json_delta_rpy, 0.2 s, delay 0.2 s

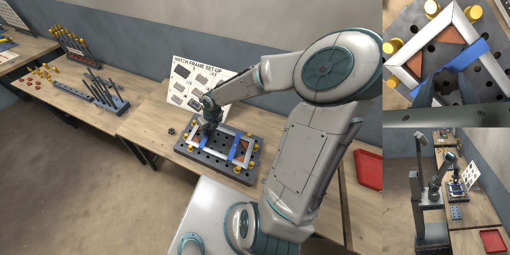R 373 279 121, 0 0 -100, 83 -56 0, 37. Base. Head 26 56. Camera -13 182 726, 50 25 -83, 44 -90 0

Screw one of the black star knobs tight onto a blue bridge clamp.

{"arm": {"grip": 0.25}}
